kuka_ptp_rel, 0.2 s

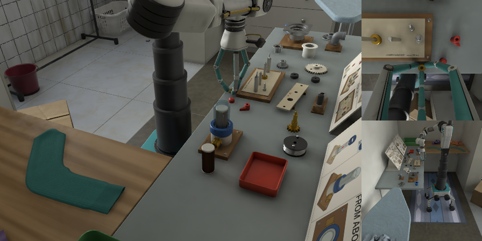R joints 56 56 -85 126 -120 83 15, 304 -167 832, 0 0 -100, -57 -82 0, 18, tips 0 -15 199, 13 7 199, -13 8 199. Torso joints 434. Base. Camera 543 -1125 1377, -34 76 -56, 92 38 -5

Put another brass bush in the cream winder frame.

PTP_REL {A1 0.19, A2 0.10, A3 0.14, A4 0.23, A5 0.25, A6 0.22, A7 0.04}
GRIP(1.8)
SET_thumb({thumb_x 0.0, thumb_y 4.9, thumb_z -1.3})
SET_index({index_x -4.9, index_y -2.8, index_z -2.3})
SET_middle({middle_x 5.2, middle_y -2.8, middle_z -2.3})
